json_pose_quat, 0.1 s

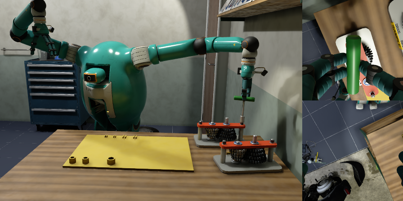R 315 -198 402, 0 0 -100, 0 100 0, 126, tips 0 -75 146, 12 74 147, -12 74 147. L 80 790 225, 0 -1 -100, 100 2 0, 14, tips 0 16 145, 12 -15 146, -12 -14 146. Base. Camera 1348 933 507, -87 -42 -24, -44 90 1
{"right": {"position": [0.315, -0.198, 0.402], "rotation": [0.001, 0.000, 1.000, 0.000], "gripper": 0.126, "thumb": [0.000, -0.075, 0.146], "index": [0.012, 0.074, 0.147], "middle": [-0.012, 0.074, 0.147]}, "left": {"position": [0.080, 0.790, 0.225], "rotation": [0.004, 0.700, 0.714, -0.001], "gripper": 0.014, "thumb": [0.000, 0.016, 0.145], "index": [0.012, -0.015, 0.146], "middle": [-0.012, -0.014, 0.146]}, "base": [0.000, 0.000, 0.000]}

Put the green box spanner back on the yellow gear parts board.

{"left": {"position": [0.085, 0.777, 0.255], "rotation": [0.004, 0.713, 0.702, -0.001], "gripper": 0.000, "thumb": [0.000, -0.009, 0.133], "index": [0.012, 0.006, 0.137], "middle": [-0.012, 0.005, 0.138]}}
